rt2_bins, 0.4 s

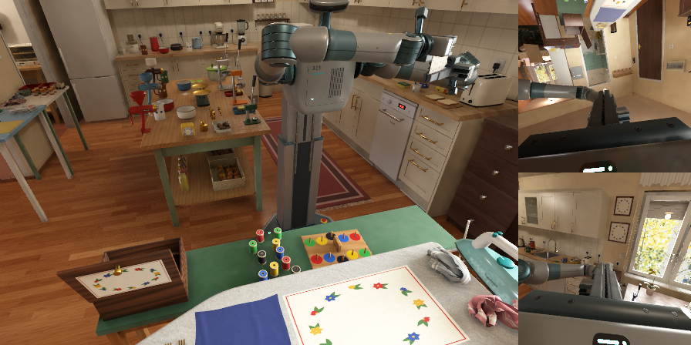R 465 237 1491, -34 94 0, 94 34 0, 2. L 491 166 1387, 35 -94 -1, 94 35 0, 2. Base. Camera 1242 -607 1633, -82 21 -54, 27 96 -3

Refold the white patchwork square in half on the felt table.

0 128 128 132 128 128 128 255 128 128 128 128 128 128 247 128 128 128
